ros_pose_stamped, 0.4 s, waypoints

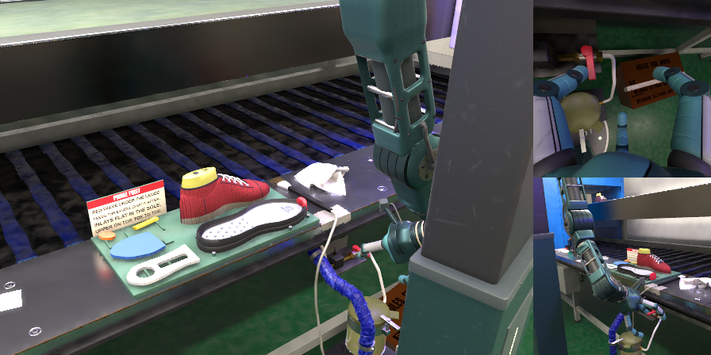R 156 -320 716, 50 -40 -77, -71 -70 -10, 102, tips 0 -62 152, 51 29 153, -51 29 153. Base. Camera -250 583 1400, 58 -68 -45, -76 -65 0
pose: {position: {x: 0.1556, y: -0.3204, z: 0.7159}, orientation: {x: 0.860, y: -0.378, z: 0.331, w: 0.089}}
gripper: {position: 0.1025}
thumb: {thumb_x: 0.0000, thumb_y: -0.0619, thumb_z: 0.1522}
index: {index_x: 0.0506, index_y: 0.0292, index_z: 0.1528}
middle: {middle_x: -0.0505, middle_y: 0.0292, middle_z: 0.1529}
base: {forward: 0.0000, left: 0.0000, turn_left: 0.000}

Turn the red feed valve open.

pose: {position: {x: 0.1540, y: -0.3080, z: 0.7305}, orientation: {x: 0.861, y: -0.378, z: 0.329, w: 0.091}}
gripper: {position: 0.0968}
thumb: {thumb_x: 0.0000, thumb_y: -0.0518, thumb_z: 0.1523}
index: {index_x: 0.0510, index_y: 0.0291, index_z: 0.1528}
middle: {middle_x: -0.0510, middle_y: 0.0290, middle_z: 0.1528}
